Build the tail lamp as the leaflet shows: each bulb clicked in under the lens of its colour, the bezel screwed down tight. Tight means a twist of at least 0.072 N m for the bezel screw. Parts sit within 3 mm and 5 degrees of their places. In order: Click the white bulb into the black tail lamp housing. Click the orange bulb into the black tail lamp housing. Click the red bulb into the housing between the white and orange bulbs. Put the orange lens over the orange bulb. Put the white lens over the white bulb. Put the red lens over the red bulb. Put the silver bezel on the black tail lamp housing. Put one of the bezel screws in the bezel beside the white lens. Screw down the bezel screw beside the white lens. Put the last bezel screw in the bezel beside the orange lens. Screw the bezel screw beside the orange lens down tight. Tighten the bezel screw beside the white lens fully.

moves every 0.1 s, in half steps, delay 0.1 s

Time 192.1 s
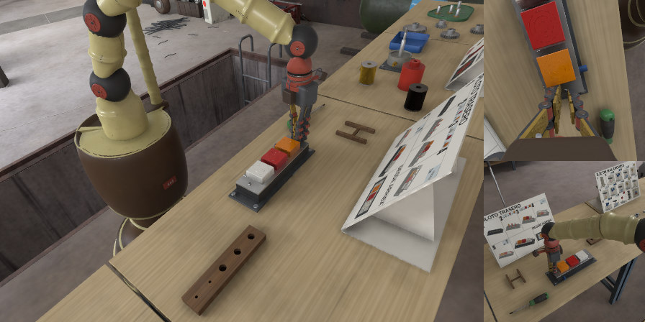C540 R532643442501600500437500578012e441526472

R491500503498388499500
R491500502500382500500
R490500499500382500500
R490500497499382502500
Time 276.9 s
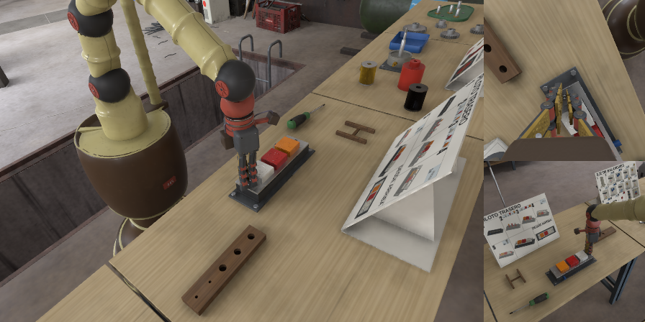C540 R493643397500600500464500593007e423521456

R497500503501552498500
R497500503501552498500
R497500503500552500500
R497500503500552500500
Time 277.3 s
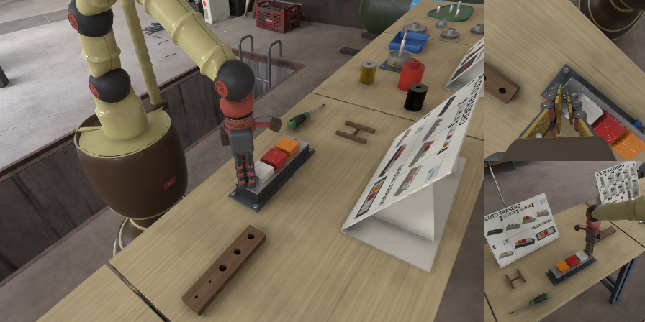C540 R493643397501600500500500600007e422521457

R499500502500552500500
R499500502501552498500
R499500502500550500500
R498500501500532500500
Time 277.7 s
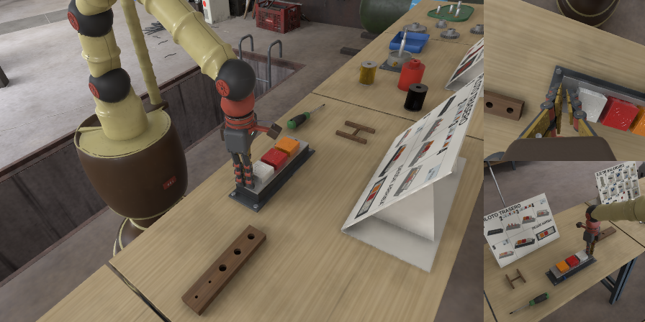C540 R493643398501600499536500593008e423521457

hold
hold
R498496499
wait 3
R498496499500500500514
R498496499500500500505
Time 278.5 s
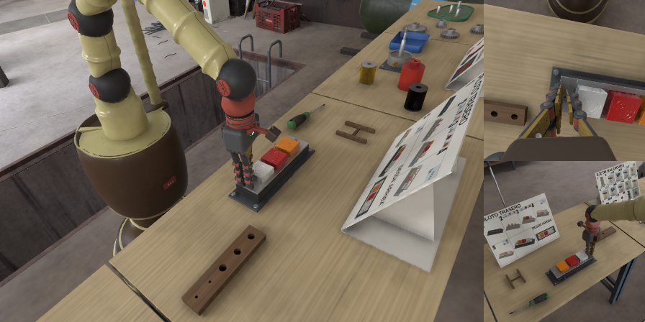C540 R494643398500600500545500589008e423521457

hold
hold
R496498501501498498500
R496500499501464498500
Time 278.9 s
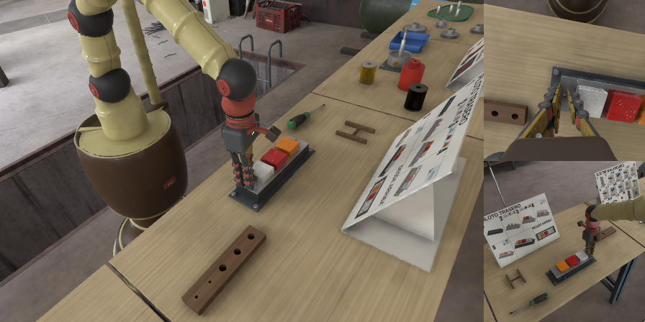C540 R494643398500600500545500589013e423521457

R497500497500420500500
R497500495498394501500
R497500495498386499500
R497500495500386500500
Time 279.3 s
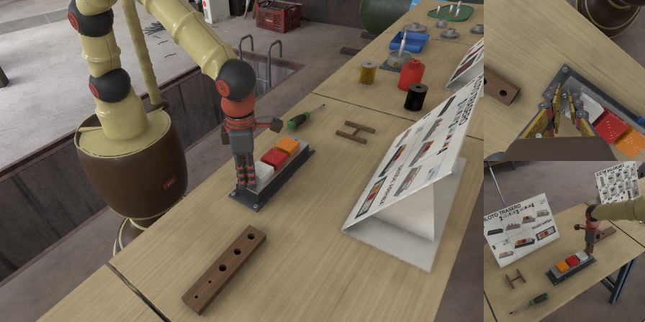C540 R494643397501600499491501600013e423521457

R498500493500386500500
R500500494498386499500
R502500494498388499487
R501500496498420499500
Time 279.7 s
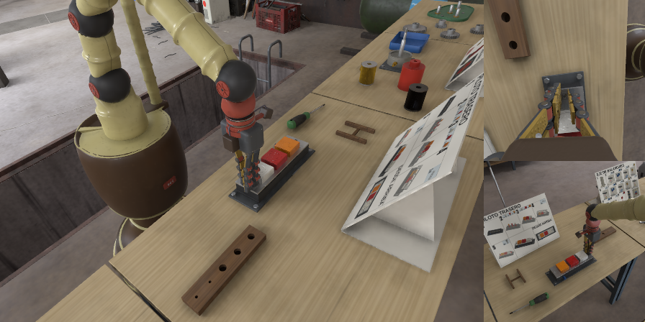C540 R494643396501600500422501562013e423521456

hold
R498500499500492500500
hold
R498500499
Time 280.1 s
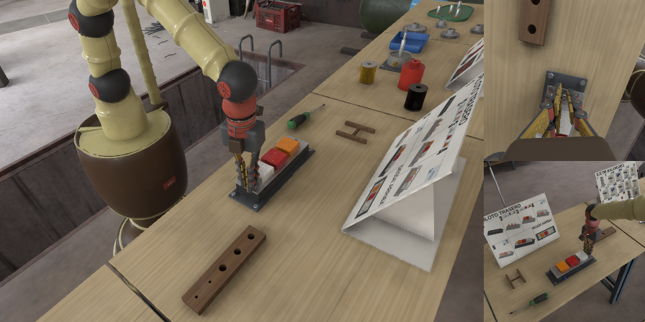C540 R494643396500600500408500540008e424522456

hold
hold
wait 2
R498500499500504500500
R496500501500520500500
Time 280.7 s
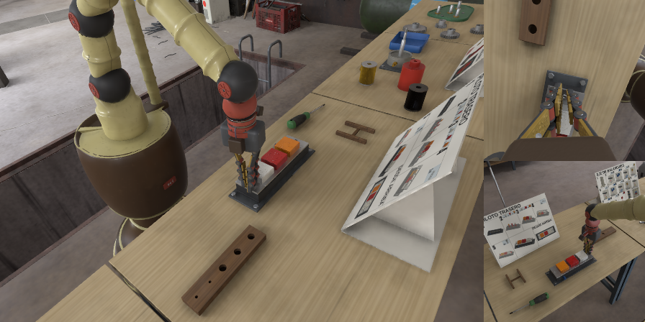C540 R494643396500600500408500540008e424522455

R496500501501542498500
R495500503501556498500
R495500503500560500500
R495500503500560500500
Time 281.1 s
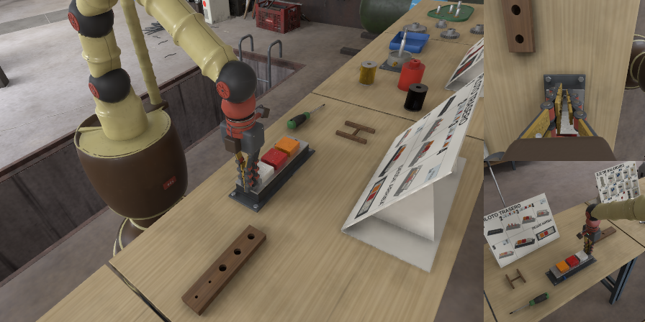C540 R494643396501600500423501563007e423522456

R497500503501560498500
R497500503501560498500
R497500503500560500500
R499500504500560500500
